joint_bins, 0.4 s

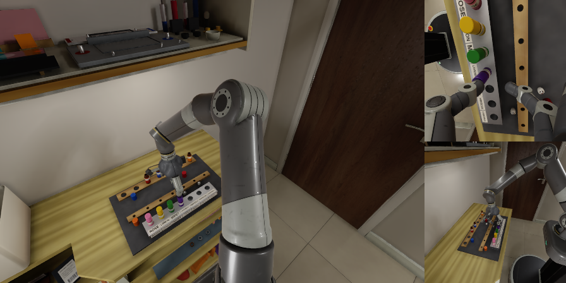R joints 38 40 42 105 -48 68 5, 543 -53 115, -18 2 -98, 98 -10 -18, 36, tips 0 -31 175, 30 121 160, 0 28 178, -30 122 159. Torso joints 762. Base. Camera 8 109 840, 64 -42 -64, -56 -83 0

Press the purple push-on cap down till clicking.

133 116 133 128 134 138 118 56 128 129 129 128 128 128 128 128 128 128 128 128 128 128 128 128
